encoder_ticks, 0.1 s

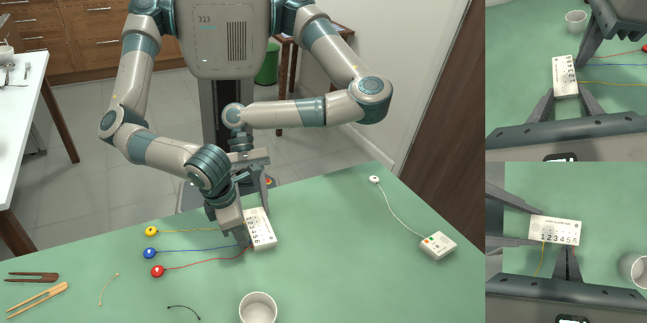R joints 64 7 -57 68 -114 94 -51, 693 33 782, -5 26 -97, 98 20 0, 3. L joints 77 21 -103 119 -146 98 114, 601 66 783, 63 14 -76, 21 -98 -1, 60. Torso joints 630. Camera 1178 11 1424, -78 4 -63, 5 100 0
2774,2129,1395,2823,747,3121,1471,3,2926,2282,875,3405,384,3165,3343,60,630

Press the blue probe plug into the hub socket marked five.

2775,2123,1394,2819,746,3120,1472,6,2928,2287,872,3407,380,3150,3330,50,629
